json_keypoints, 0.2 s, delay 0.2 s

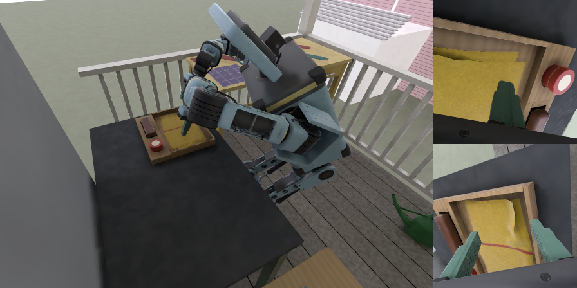R 471 -229 101, 43 19 -88, -82 -33 -47, 70. L 489 10 67, 41 17 -90, 83 33 44, 0. Base. Camera 406 784 706, -6 -73 -68, -100 7 1
{"right": {"points": [419.0, -252.0, 206.3, 508.0, -214.6, 121.8, 434.0, -244.4, 79.2]}, "left": {"points": [440.0, -11.1, 174.9, 497.6, 12.8, 71.9, 480.9, 6.2, 63.0]}, "base": [0.0, 0.0, 0.000]}

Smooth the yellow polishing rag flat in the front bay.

{"right": {"points": [439.6, -242.4, 247.4, 511.8, -212.3, 145.7, 431.7, -244.9, 119.4]}, "left": {"points": [500.7, 8.3, 157.2, 549.5, 28.2, 49.0, 532.2, 21.3, 41.7]}, "base": [0.0, 0.1, 0.000]}
